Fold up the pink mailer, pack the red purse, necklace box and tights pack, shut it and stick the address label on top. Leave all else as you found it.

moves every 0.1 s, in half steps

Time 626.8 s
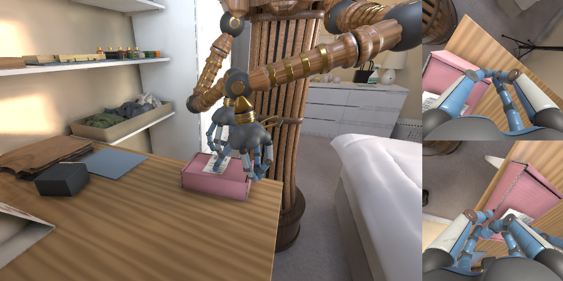C525 R517589428487597480446476419019t500488679i479500642m500527678r450500679e482565525 L540587383522597487585474454136t500510679i513499681m499355657r487500681e621484387

Lm500514510
R499500502 Lm501514510
hold
hold
hold
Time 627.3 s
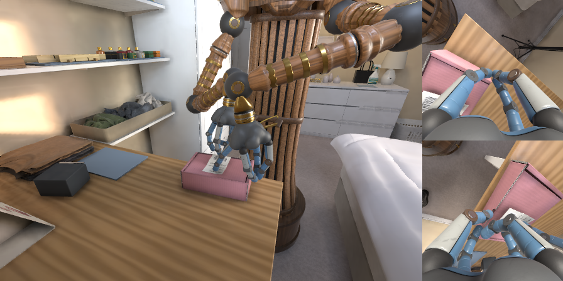C525 R516589428487597480446476419019t500488679i479500642m500527678r450500679e481565525 L540587383522597487585474455136t500510679i513499681m501355657r487500681e621484387

R484474513t500484500i540500534r522500500e476488498 L502512504m498515510
R471450525t500480500i545500533m500506500r517500500e430460492 L489492506
R452446528t500481499i545500526m500512501r507500500e410444497 L479474506m496515510
R438454523t500481499i537500510m500516500r492500499e407436507 L475464508m495515509
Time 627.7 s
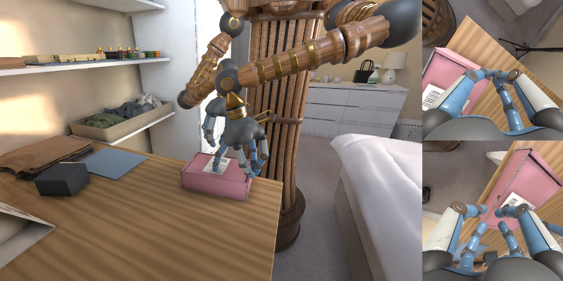C525 R510581432486597479446475419043t500469679i520500674m500532679r465500679e470559525 L537584383528595485584468455128t500510679i513499681m500363663r487500681e615481388

R426458518t500481500i530500505m500518501r485500500e398422515 L485478505m495509506
R423462516t500486500m500512500e388404520 L500508500m500497498
R422466514m500507500e391392525 L513528498m503490494
R423468513e416408533 L517540496m505488492
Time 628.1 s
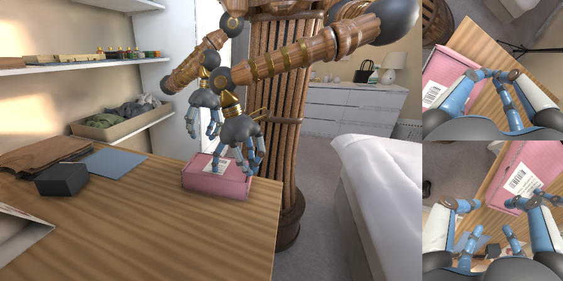C525 R494573435486597479446475419079t500451679i549500679m500549679r451500679e447539529 L535582383532593483583464457121t500510679i513499681m497370667r487500681e611480389

R421470511e449442541 L514542499m507490493
R417470510e469466545 Lm507492495
R437478509e482478532 L498508509
R471490506 L488472514m505495497
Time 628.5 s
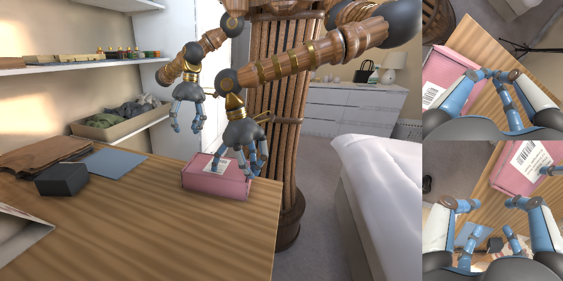C525 R478567437487597480446476419080t500450679i550500679m500550679r451500679e439530538 L537584383528595485585468457130t500510679i513499681m503361661r487500681e614482388

L495458533m501495497
L517472563m496497498e485482503
L528500559m495500500e493496502
L522516527m497503502
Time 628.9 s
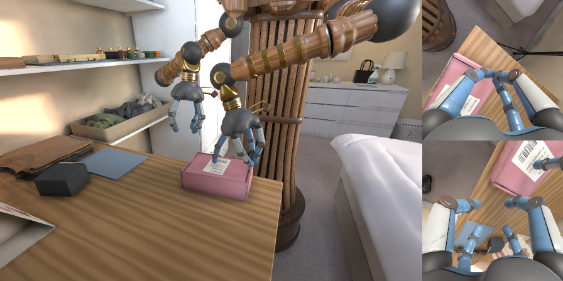C525 R477566438487597480446476419080t500450679i550500679m500550679r451500679e439530539 L538579393534592481582461458133t500510679i513499681m501358659r487500681e610478389

L513524503
L510528495
L508526497m499501500
L513532498m497501501
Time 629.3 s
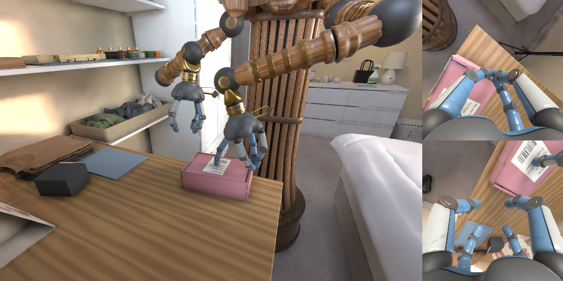C525 R477567438487597480446476419080t500450679i550500679m500550679r451500679e439529539 L539583392532593483583464457132t500510679i513499681m501359660r487500681e613481388

L511532499m496502501
R501500498 Lm496502501
L499500502m496504502
L492466506m497505503e448480511
